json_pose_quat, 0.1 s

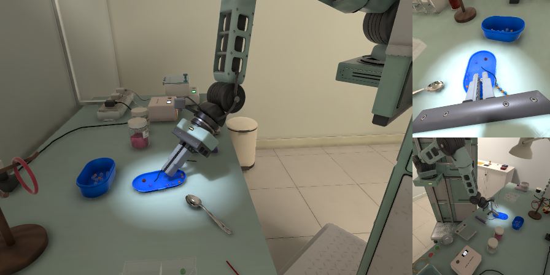R 455 431 680, 6 76 -64, 100 -8 0, 7. Camera 0 709 1016, 68 -59 -44, -66 -75 -1
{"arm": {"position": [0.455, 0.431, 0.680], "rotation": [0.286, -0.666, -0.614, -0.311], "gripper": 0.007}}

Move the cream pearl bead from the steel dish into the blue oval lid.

{"arm": {"position": [0.455, 0.432, 0.676], "gripper": 0.022}}
